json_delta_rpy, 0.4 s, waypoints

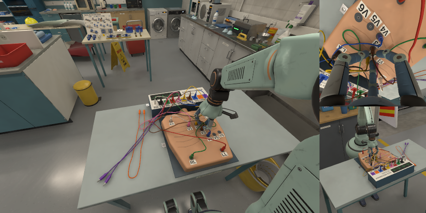R 345 -97 109, -1 1 -100, -26 97 1, 20, tips 0 -18 146, 16 9 146, -16 9 146. Base. Head -13 46. Camera 56 192 587, 68 -16 -72, -22 -97 0

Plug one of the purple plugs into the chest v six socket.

{"arm": {"position": {"x": 0.0, "y": 0.0, "z": 3.0}, "grip": 0.13, "thumb": {"thumb_x": 0.0, "thumb_y": -0.1, "thumb_z": 0.7}, "index": {"index_x": -0.1, "index_y": -0.4, "index_z": 0.6}, "middle": {"middle_x": 0.7, "middle_y": 0.0, "middle_z": 0.6}}, "base": {"forward": -0.1, "left": 0.0, "turn_left": 0.0}, "head": {"pan": 0.1, "tilt": 0.0}}
